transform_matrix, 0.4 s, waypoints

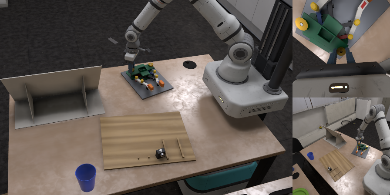R 506 -282 65, 0 0 -100, 56 83 0, 27. Base. Camera 895 994 1076, -27 -69 -67, -95 30 6
matrix: -0.828 0.560 0.000 0.506 0.560 0.828 -0.001 -0.282 -0.001 -0.001 -1.000 0.065; gripper: 0.027
base: 0.000 0.000 0.000

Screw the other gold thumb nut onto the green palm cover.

matrix: -0.004 1.000 0.006 0.504 1.000 0.004 -0.004 -0.282 -0.004 0.006 -1.000 0.064; gripper: 0.000
